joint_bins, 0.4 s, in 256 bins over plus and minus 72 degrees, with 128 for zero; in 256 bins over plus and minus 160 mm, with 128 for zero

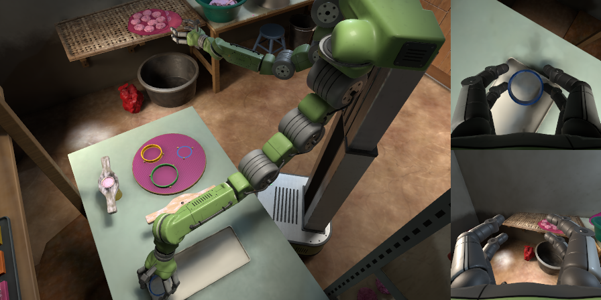R joints 12 -7 44 59 103 24 -26, 708 -410 282, 86 -52 0, -52 -86 0, 69, tips 18 -43 147, 18 43 146, -18 42 146, -18 -42 146. L joints 43 29 17 43 145 73 -81, 515 682 64, 18 47 -86, 93 -36 0, 56, tips 18 36 146, 18 -36 147, -18 -39 147, -18 39 147. Torso joints 775. Base. Camera 264 848 1071, 10 -59 -80, -98 -17 0

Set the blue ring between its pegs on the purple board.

128 128 128 128 128 128 128 142 128 128 128 128 128 128 128 128 128 128 128 128 119 103 156 153 115 164 111 115 128 128 128 128 128 128 128 130 128 128 126 128 128 128 128 128
